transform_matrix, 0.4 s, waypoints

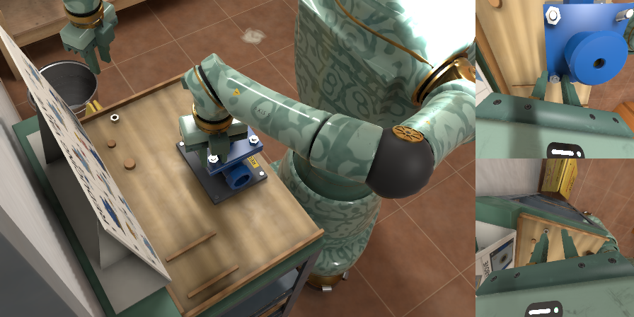R 565 -271 146, -1 -1 -100, -87 -49 1, 27. L 484 44 130, 0 0 -100, -96 28 0, 27. Base. Camera 742 456 898, -33 -42 -84, -83 55 4
right matrix: 0.495 -0.869 -0.008 0.565 -0.869 -0.495 -0.009 -0.271 0.004 0.012 -1.000 0.146; gripper: 0.027
left matrix: -0.277 -0.961 0.000 0.484 -0.961 0.277 -0.002 0.044 0.002 0.000 -1.000 0.130; gripper: 0.027
base: 0.000 0.000 0.000

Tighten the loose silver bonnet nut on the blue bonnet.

right matrix: 0.498 -0.867 -0.006 0.565 -0.867 -0.498 -0.006 -0.271 0.002 0.008 -1.000 0.147
left matrix: 0.567 -0.824 -0.005 0.483 -0.824 -0.567 -0.003 0.043 -0.001 0.005 -1.000 0.130
